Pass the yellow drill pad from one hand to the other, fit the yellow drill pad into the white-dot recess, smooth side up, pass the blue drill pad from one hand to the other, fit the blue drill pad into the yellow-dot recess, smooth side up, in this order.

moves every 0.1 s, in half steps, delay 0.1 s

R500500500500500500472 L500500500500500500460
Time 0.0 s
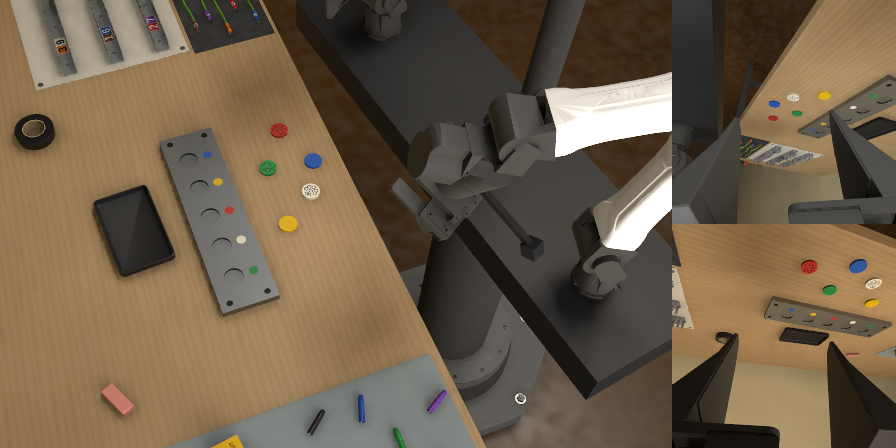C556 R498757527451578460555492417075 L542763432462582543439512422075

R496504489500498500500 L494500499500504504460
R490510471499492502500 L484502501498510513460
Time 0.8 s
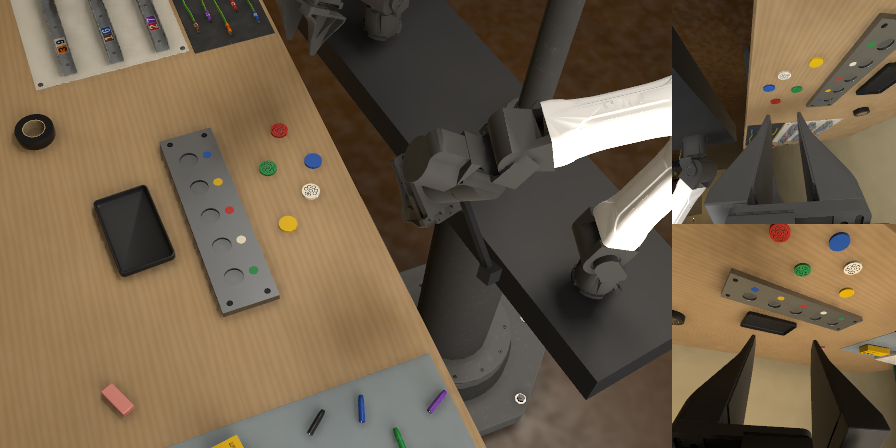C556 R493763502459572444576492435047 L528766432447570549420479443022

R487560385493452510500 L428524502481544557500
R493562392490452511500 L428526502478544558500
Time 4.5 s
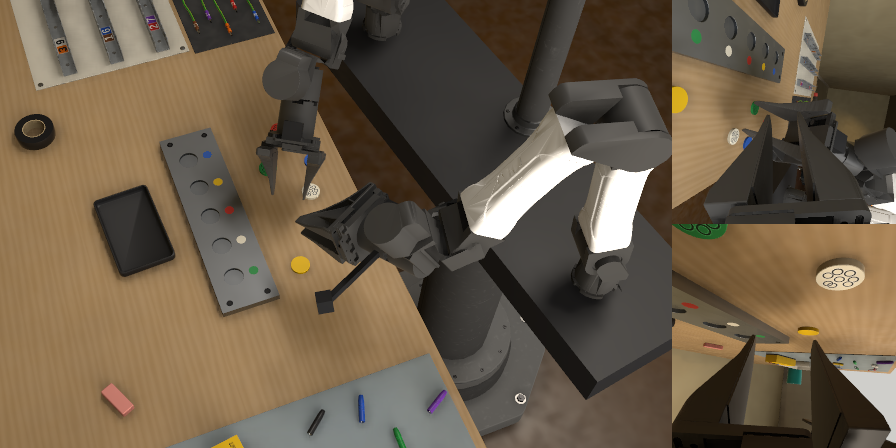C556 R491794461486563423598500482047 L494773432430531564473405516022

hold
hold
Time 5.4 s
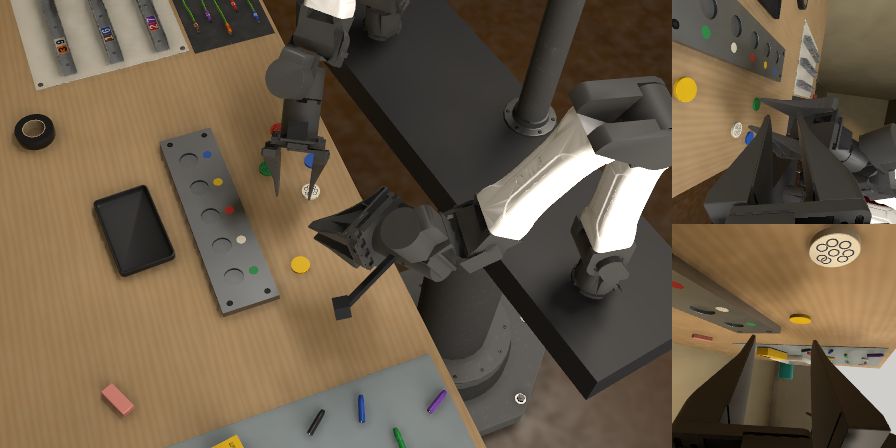C556 R495791451492560420599500490047 L502770427427531561473405516022

R510526443507494499500 L567488464501492498500
R506530465510498498500 L552494476501494498500
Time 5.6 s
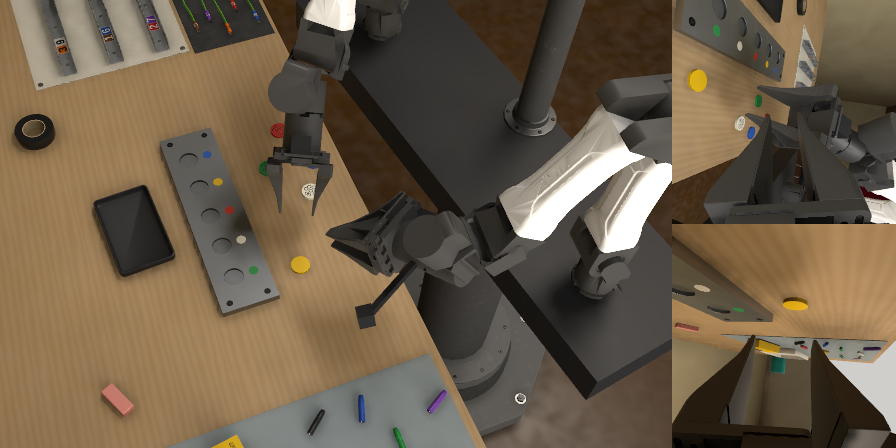C556 R496791445494560420600500493047 L508768423425531559472405515022

R504524482 L532500489
hold
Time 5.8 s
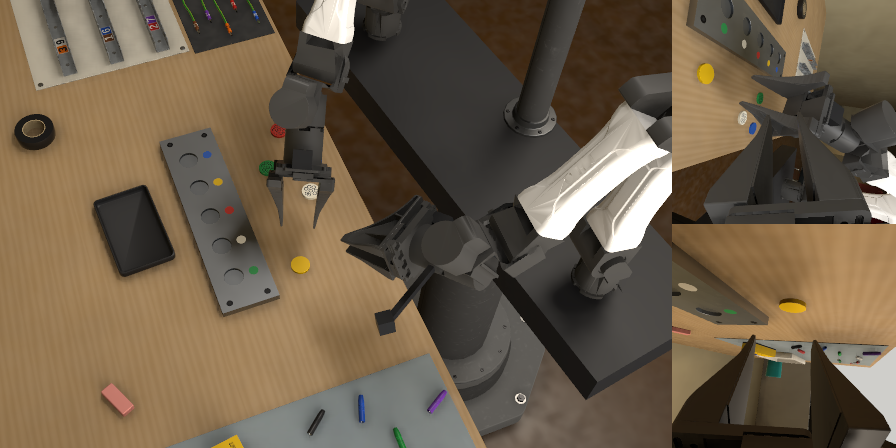C556 R496794442495562421600500493047 L512768421424531557471405514022

L509502500
hold
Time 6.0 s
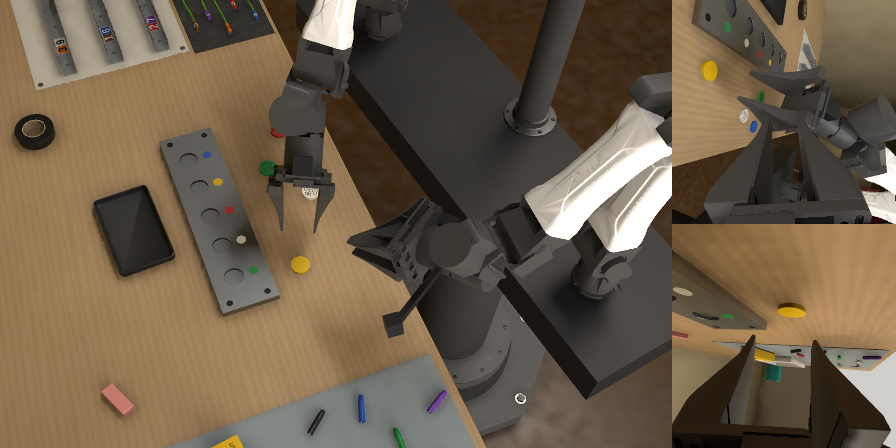C556 R496794442495562422600500494047 L513768420424531557471405514022

R503506495
R501508485499502497500
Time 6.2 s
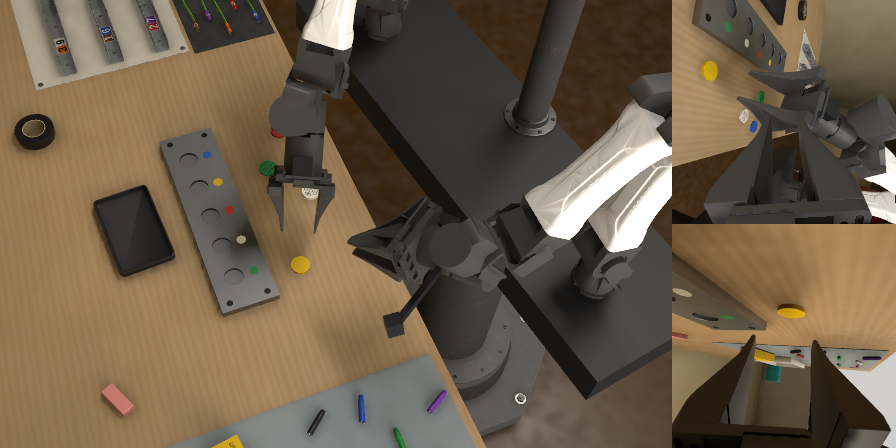C556 R496795442495562422600500493047 L513768420424531557471405514022

R501512476496504498500
R503524462493504496500
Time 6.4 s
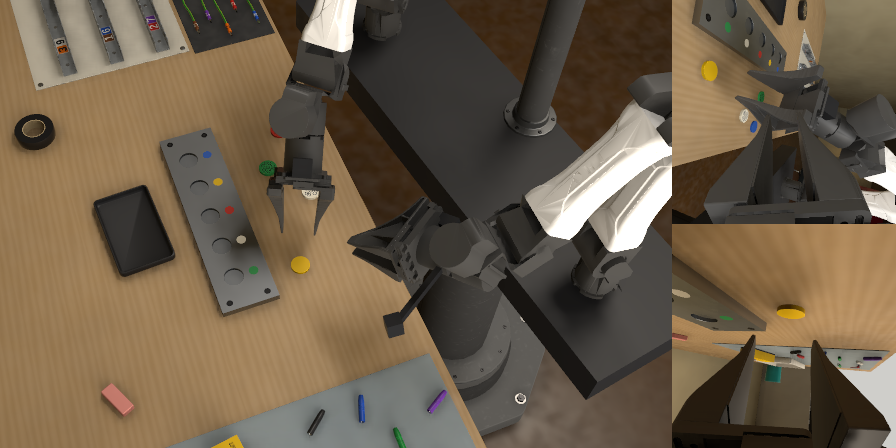C556 R496796440495562422600499493047 L513768420424531557471405514022

R505532453493504496500
R503536453495504497500
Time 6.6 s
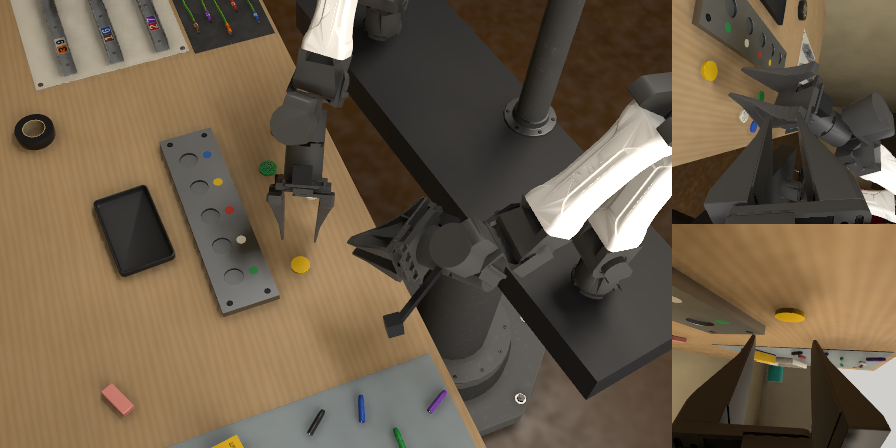C556 R497798437495560421600498492047 L513768420424531557471405514022

R503532462496504498500
R502524472
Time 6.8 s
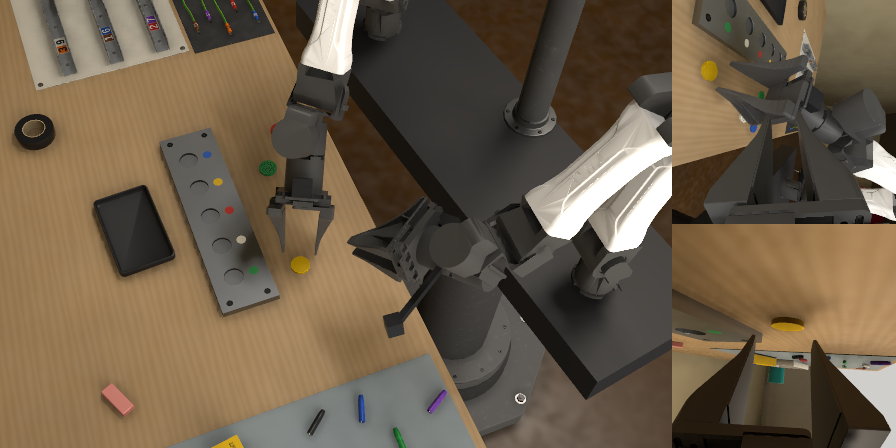C556 R497801434494560420600497491047 L513768420424531557471405514022

R500516482
R500512487
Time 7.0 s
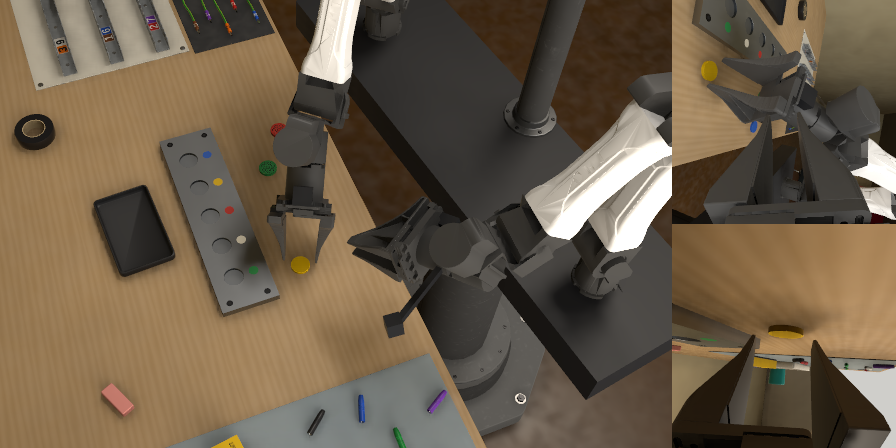C556 R497803433494560420599497490047 L513768420424531557471405514022

hold
hold
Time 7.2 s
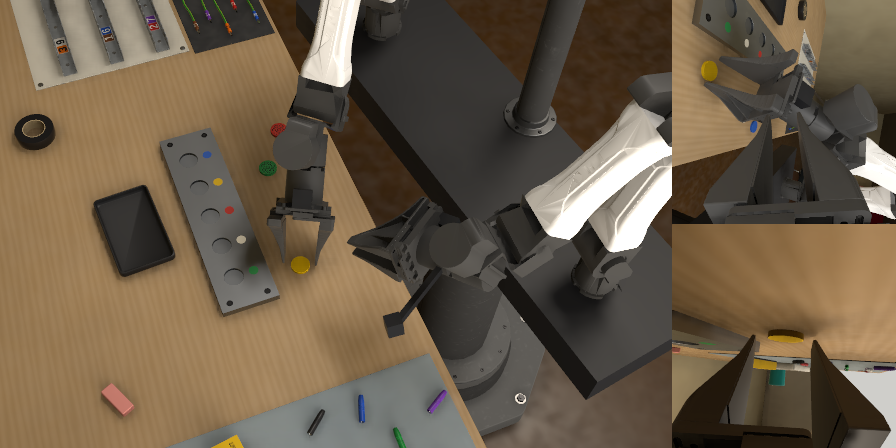C556 R497804433494560420599497490047 L513768420424531557471405514022

hold
R500502491
R500504491
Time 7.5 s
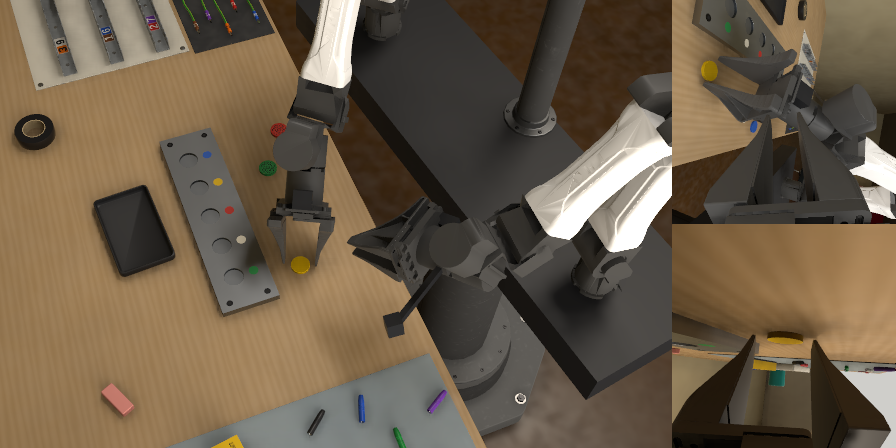C556 R497804433494560420599497490047 L513768420424531557471405514022

R500504491
R500506491498502499480
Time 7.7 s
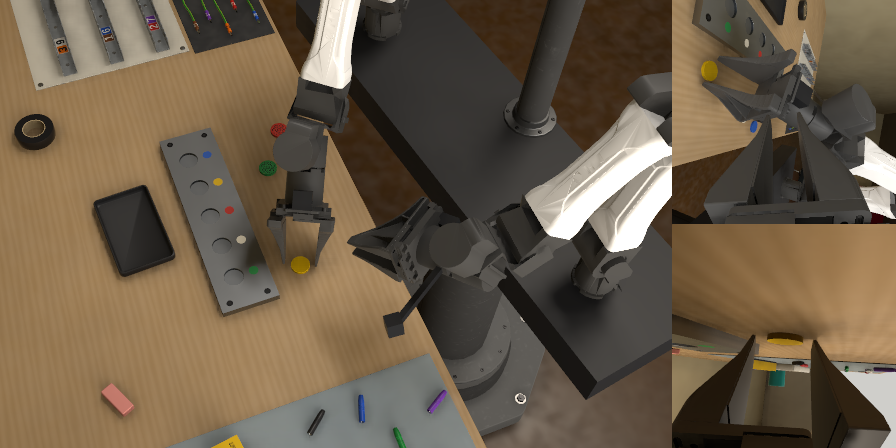C556 R497804433494560420599497490047 L513768420424531557471405514022

hold
hold
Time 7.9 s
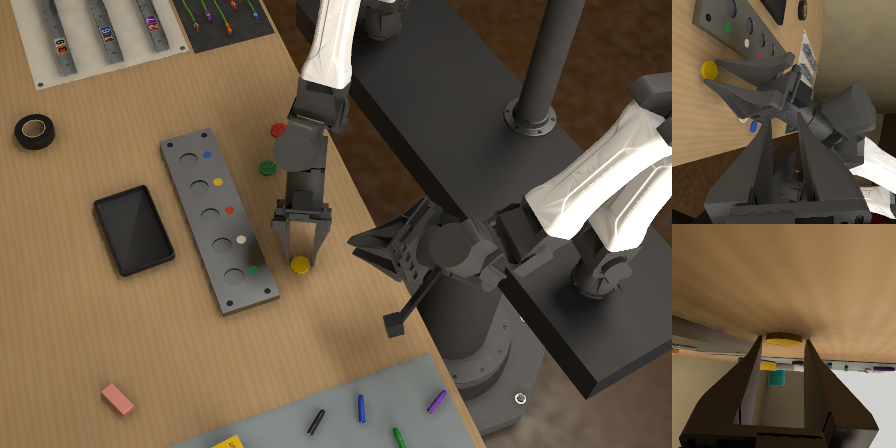C556 R498804432495559420599496491029 L513768420424531557471405514022

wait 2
R499504493500502500497
R497498492
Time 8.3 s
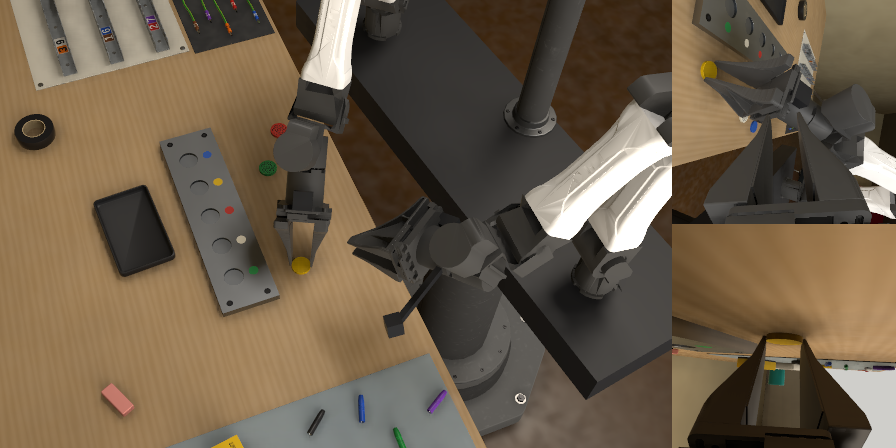C556 R498804432495559420599496491029 L513768420424531557471405514022

R494484495499500502500
R489468499499498502500 L505502503
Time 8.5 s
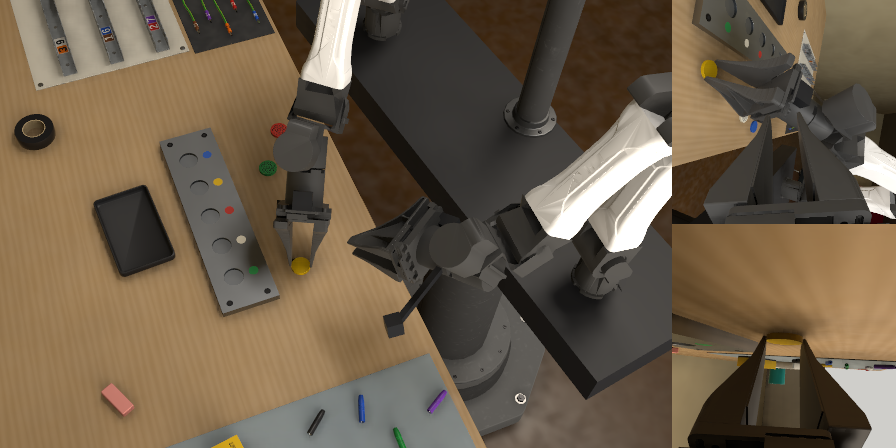C556 R497803432495559419599496490029 L513768420424531557471405514022

R480444510496486498500 L496508507
R465418516489472495500 L484512514501500498500
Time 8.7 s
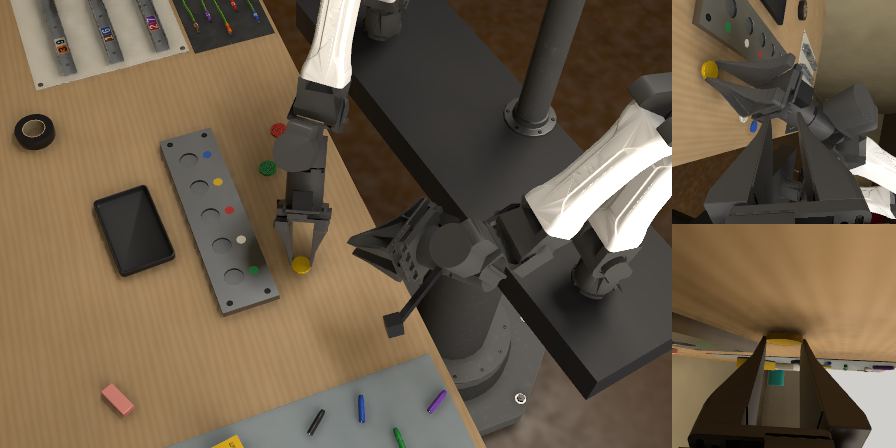C556 R497802433497560420600495493029 L512768421424531557471405514022

R446408529484452488500 L462518528
R438414541480438481500 L443520543501500498500
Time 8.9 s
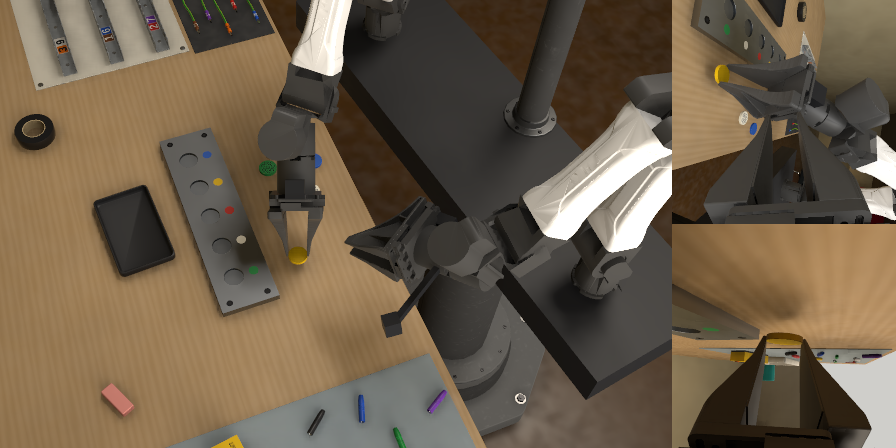C556 R493795436509558419600492505029 L510769422424532557471405514022

R432420547478430476500 L428518556
R435420546478434476500 L420514559500500504500
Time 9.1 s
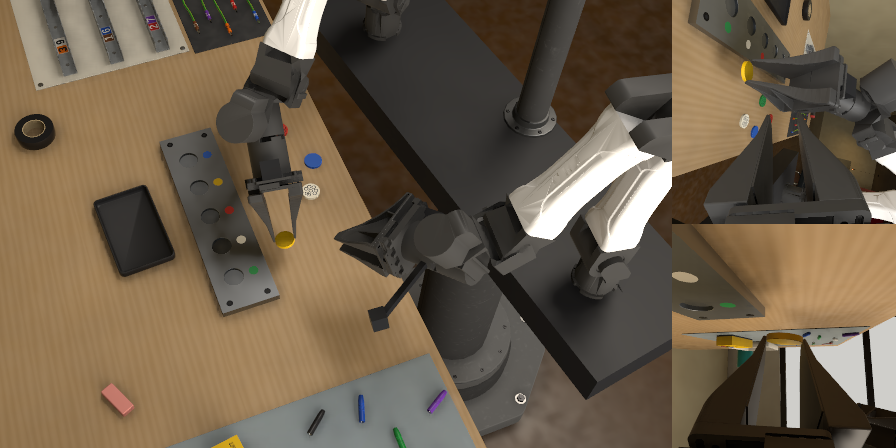C556 R487789440530552420595486526029 L505772427425532557470406513022

R448438534482450482500 L424516556
R464460524489468486500 L433518550
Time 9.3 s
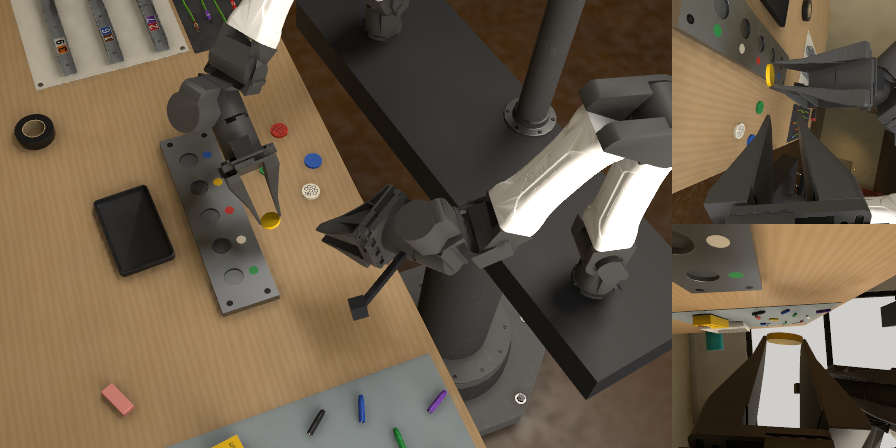C556 R482782443546545424588483544029 L498773432424531558471405514022

R479482516494484490500 L451516536
L465510525
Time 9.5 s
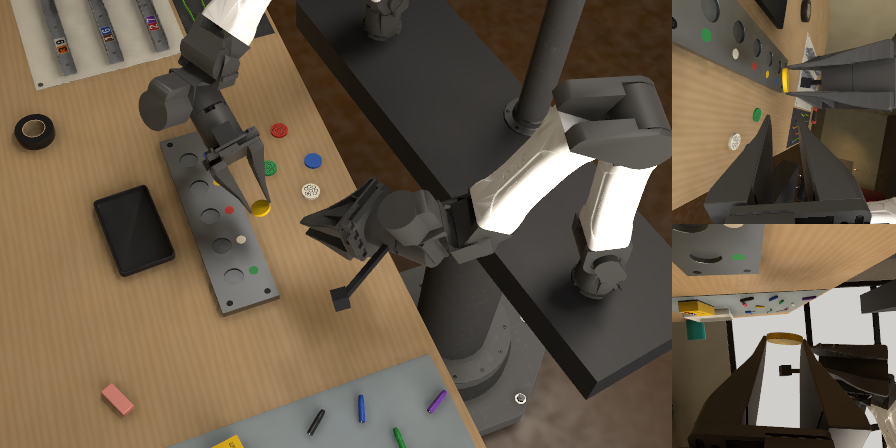C556 R480780445552542426585482549029 L494775435424531558471405514022

hold
L486500506
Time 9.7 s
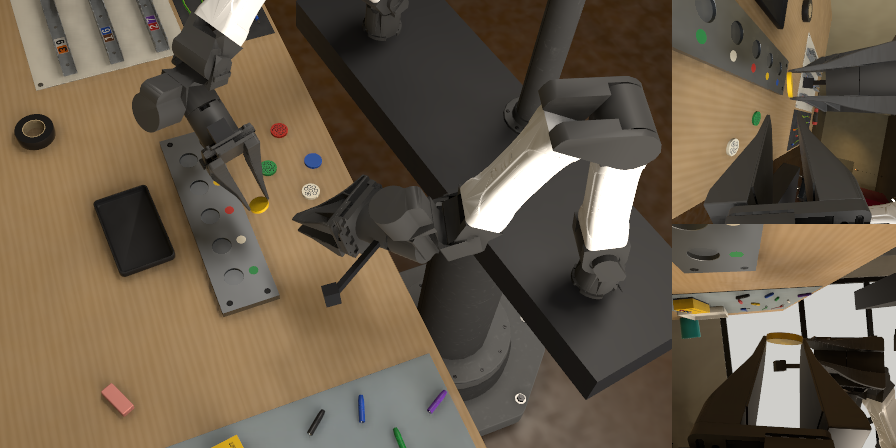C556 R480780445553542426585481550029 L492776436425531558471405514022

hold
L492496503
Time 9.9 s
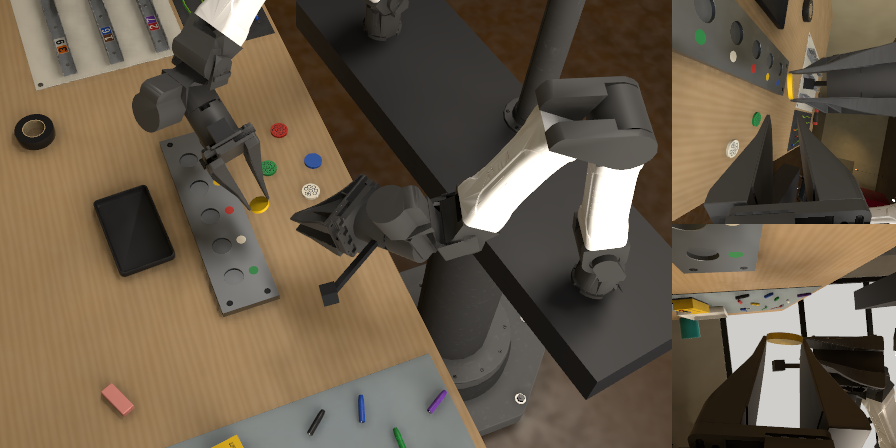C556 R480780445553542426585481550029 L492776437425532558471405514022

L492496503
L488496505
L481498511
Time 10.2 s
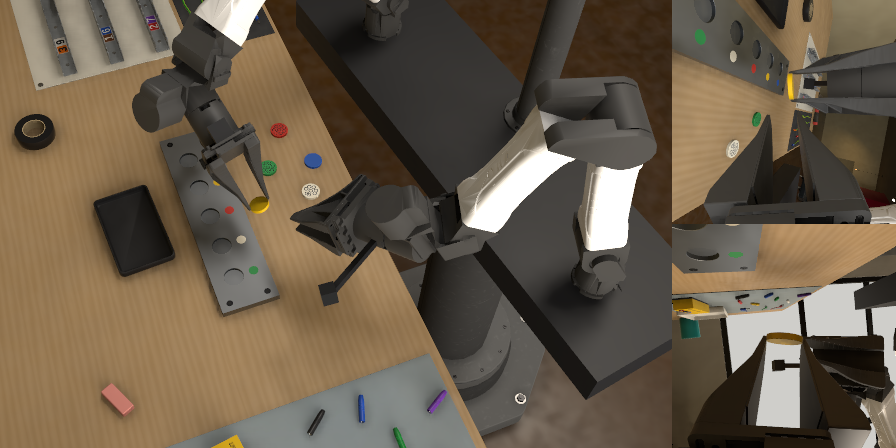C556 R480780445553542426585481550029 L492776437425532558471405514022

L471500519
L459504525500500504500
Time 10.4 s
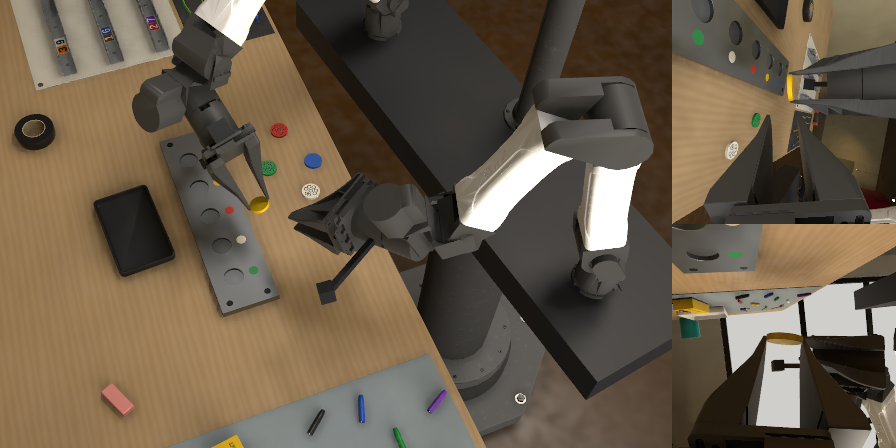C556 R480780445553542426585481550029 L490776438425532558471405514022

L453504528
L453504528498500504500
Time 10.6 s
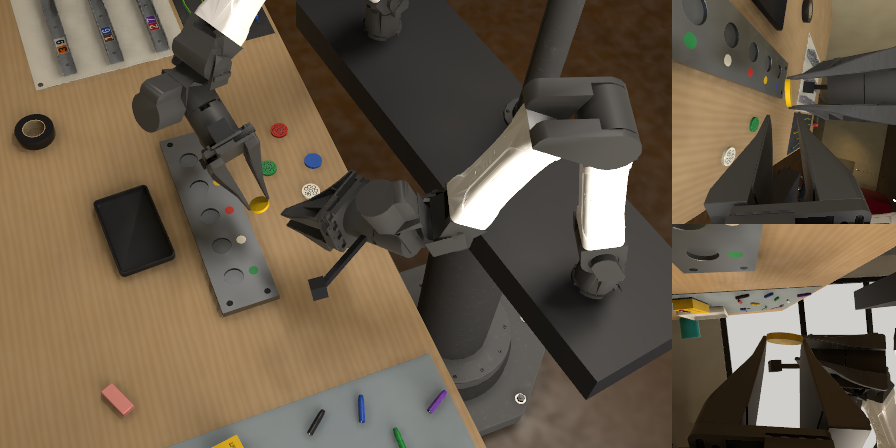C556 R480780445553542426585481550029 L487777440425531558472405514022

L462504524498500504500
L471502519
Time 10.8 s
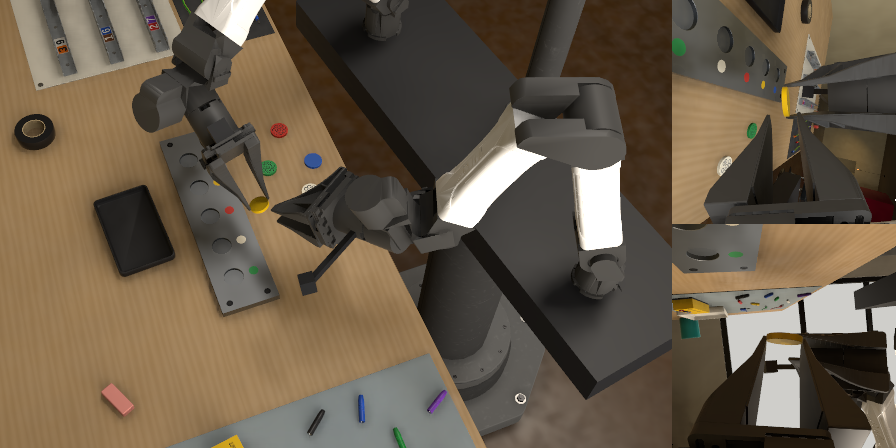C556 R480780445553542426585481550029 L484777442424531558472405515022

L481502511
hold
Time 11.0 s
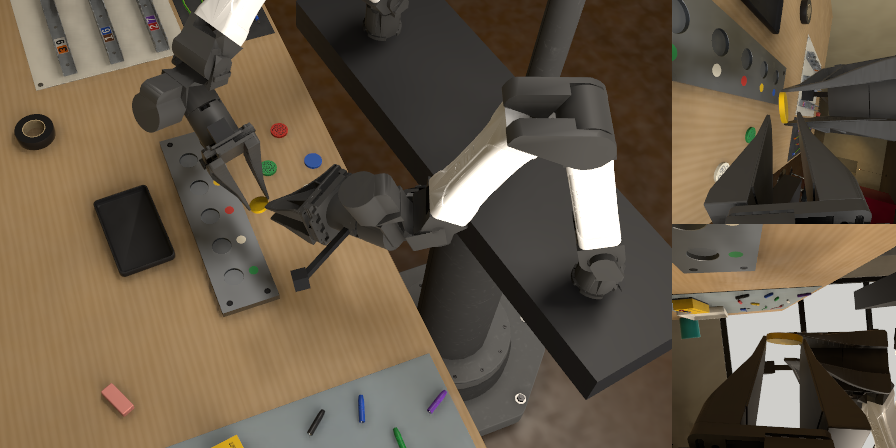C556 R480780445553542426585481550029 L482778443424531558472405515022

hold
hold
L488500507
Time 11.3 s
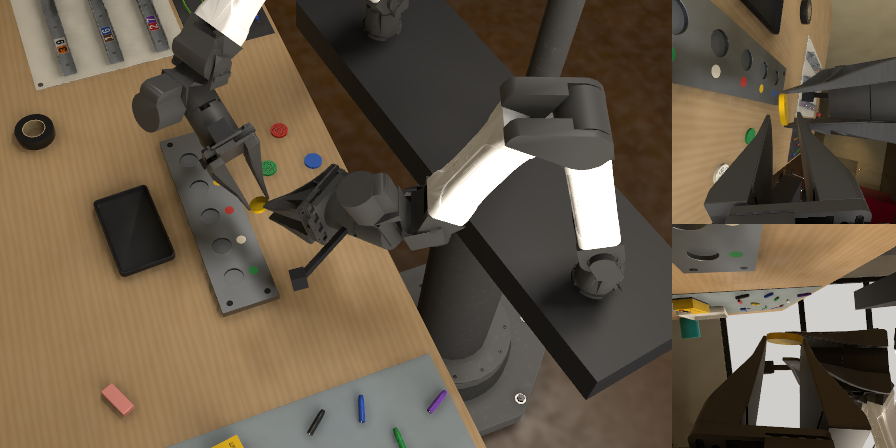C556 R480780445553542426585481550029 L482778443424531558472405515022

L483502512
L480502513
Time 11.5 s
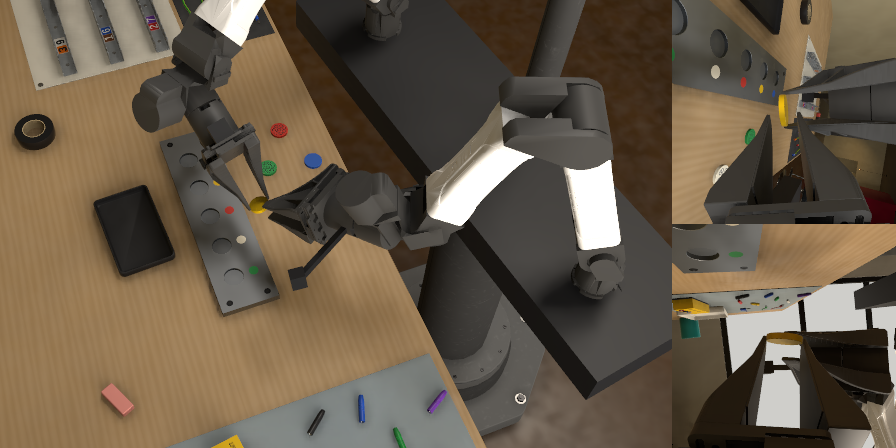C556 R480780445553542426585481550029 L481778444424531558472405515022

L480502513
hold
